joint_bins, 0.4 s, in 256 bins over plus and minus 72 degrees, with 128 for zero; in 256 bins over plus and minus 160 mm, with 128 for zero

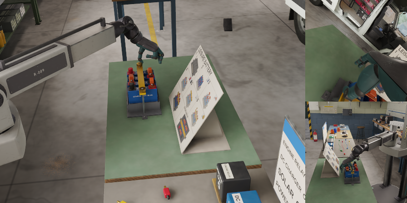R joints -23 90 233 -28 -66 53, 813 251 143, -1 0 -100, 92 -40 -1, 74, tips 21 4 122, 24 93 122, 6 92 123, -9 31 78, -18 32 70. Torso joints 701. Base. Camera 80 -1218 949, 38 76 -54, 88 -47 -5

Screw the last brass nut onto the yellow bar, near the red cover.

129 128 113 128 129 127 202 124 127 128 128 128 128 128 128 128 128 128 128 128 128 128 128 128 128 128
